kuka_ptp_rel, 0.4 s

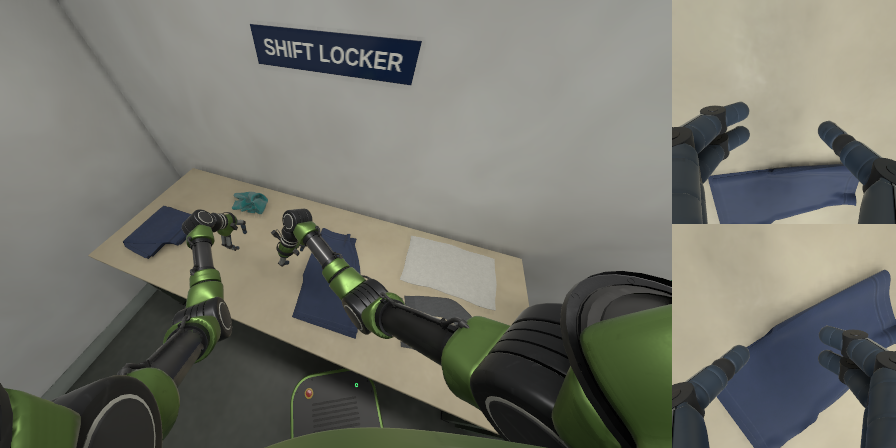R joints -29 30 65 30 -94 72, 592 99 1014, 27 -1 -96, 69 -70 20, 60, tips 0 -39 146, 12 38 147, -12 37 147. L joints 16 29 65 36 -62 129, 702 326 1014, 8 -8 -99, 88 -46 11, 59, tips 0 39 146, 12 -38 147, -12 -38 147. Torso joints 813. Base. Head -8 52. Camera 110 -8 1812, 61 -9 -79, -14 -99 0

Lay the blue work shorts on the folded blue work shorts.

R: PTP_REL {A1 5.08, A2 -6.20, A3 4.95, A4 -1.87, A5 -4.75, A6 -5.44}
R: GRIP(65.0)
R: SET_thumb({thumb_x 0.0, thumb_y -2.3, thumb_z 0.0})
R: SET_index({index_x 0.0, index_y 2.1, index_z 0.0})
R: SET_middle({middle_x 0.0, middle_y 2.5, middle_z 0.0})
L: PTP_REL {A1 -7.17, A2 -3.79, A3 1.47, A4 -6.01, A5 4.50, A6 7.13}
L: GRIP(65.6)
L: SET_thumb({thumb_x 0.0, thumb_y 2.9, thumb_z 0.0})
L: SET_index({index_x 0.0, index_y -2.3, index_z 0.0})
L: SET_middle({middle_x 0.0, middle_y -2.0, middle_z 0.0})
